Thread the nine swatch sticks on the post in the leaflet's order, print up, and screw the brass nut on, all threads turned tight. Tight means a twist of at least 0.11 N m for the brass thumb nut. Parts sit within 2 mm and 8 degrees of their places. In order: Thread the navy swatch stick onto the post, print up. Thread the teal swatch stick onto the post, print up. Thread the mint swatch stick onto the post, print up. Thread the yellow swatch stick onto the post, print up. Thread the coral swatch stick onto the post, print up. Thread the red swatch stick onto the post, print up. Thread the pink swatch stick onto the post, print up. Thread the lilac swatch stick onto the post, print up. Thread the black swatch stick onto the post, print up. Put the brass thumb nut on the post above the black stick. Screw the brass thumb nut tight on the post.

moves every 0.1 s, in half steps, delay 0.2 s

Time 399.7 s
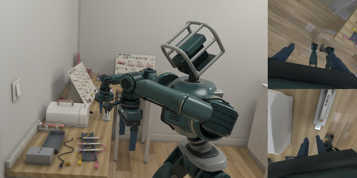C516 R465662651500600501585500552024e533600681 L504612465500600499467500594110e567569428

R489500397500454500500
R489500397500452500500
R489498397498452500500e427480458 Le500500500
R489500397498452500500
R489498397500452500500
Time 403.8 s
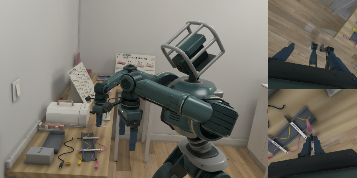C516 R465661602500600499525501597011e502594666 L503612465500600500467500594110e567569428

R517500605500548500500
R513500605500548500500
R509500606500548498500e579520524
R505500606502548498500e568520519
R499500605502548500500e558520512
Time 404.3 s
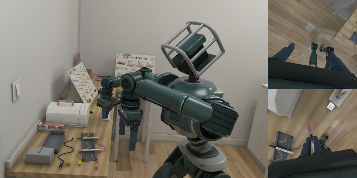C516 R470661630499600499566501575011e527599680 L503612465500600499467500594110e567569428

R495500605502546500500
R491498606500546500500
R491500606500548500500
R491500604502546500500
R490504594502542500500e504506500
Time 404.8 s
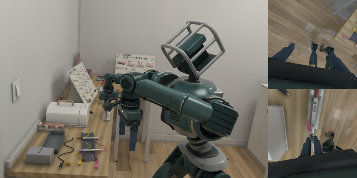C516 R470661663500600499594500534011e542603683 L503612465500600499467500594110e567569428

R490512577500534500500
R493524547500520502500
R498532518502508502500
R498520504
hold
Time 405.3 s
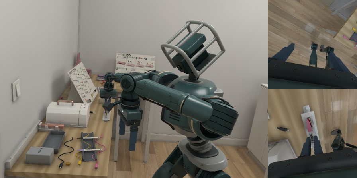C516 R469665683500600499600500504011e544604683 L503612465500600499467500594110e567569428

R500500498
hold
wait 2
R500502500
R500506498
R500508498
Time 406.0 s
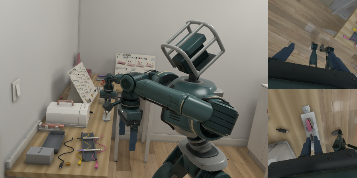C516 R469667683500600500600500504011e544604683 L503612465500600499467500594110e567569428

R500510500
R500516500
R500520500
R500518500
R500512502
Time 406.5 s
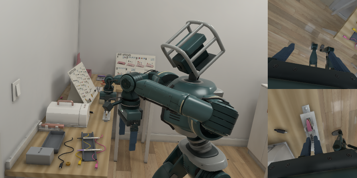C516 R469669682500600500600500504011e543604683 L503612465500600499467500594110e567569428

R500508502
hold
hold
hold
hold
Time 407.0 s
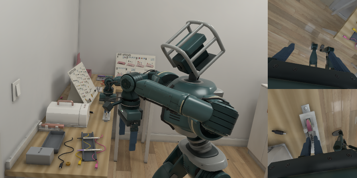C516 R468672683500600500600500504011e543603683 L503612465500600499467500594110e567569428

hold
hold
hold
hold
hold
